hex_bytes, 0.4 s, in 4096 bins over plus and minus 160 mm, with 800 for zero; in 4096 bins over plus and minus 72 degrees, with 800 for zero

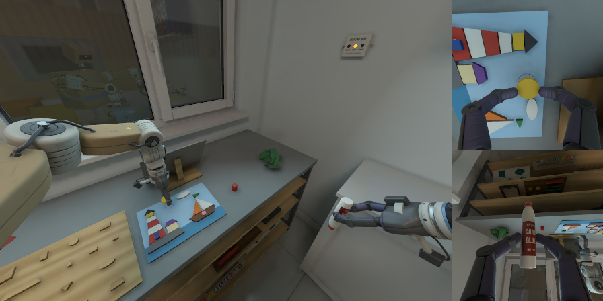R 311 352 256, -34 71 62, -88 0 -48, 19, tips 0 -17 146, 0 18 146. L -251 504 430, 0 100 0, -59 0 81, 31, tips 0 25 130, 0 -23 130. Base. Head 14 31. Camera 544, 0 52 85, 100 0 0

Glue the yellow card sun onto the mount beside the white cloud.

7F3810805800800800F8C80080080080080080081880783C800800800DEB8008008008008008008037F67F5800800
